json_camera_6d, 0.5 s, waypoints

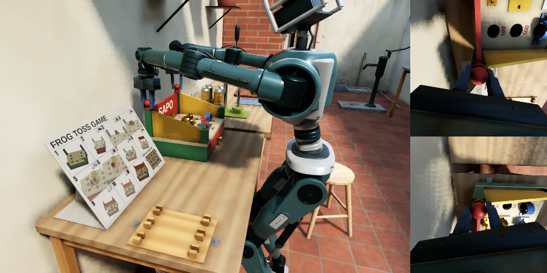R -154 -274 1410, -1 91 41, 100 2 -1, 32. L -247 -136 1115, -2 93 37, 86 21 -47, 32. Base. Camera 563, 1 -91 -40
{"right": {"position": [-0.154, -0.274, 1.410], "rotation": [0.017, -0.411, 0.911, 1.000, 0.019, -0.010], "gripper": 0.032}, "left": {"position": [-0.247, -0.136, 1.115], "rotation": [0.510, -0.310, 0.802, 0.860, 0.205, -0.467], "gripper": 0.032}, "base": [0.000, 0.000, 0.000]}

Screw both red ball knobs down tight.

{"right": {"position": [-0.155, -0.272, 1.407], "rotation": [0.689, -0.284, 0.667, 0.725, 0.290, -0.625], "gripper": 0.000}, "left": {"position": [-0.245, -0.138, 1.117], "rotation": [0.958, -0.085, 0.275, 0.287, 0.382, -0.879], "gripper": 0.000}, "base": [0.000, 0.000, 0.000]}
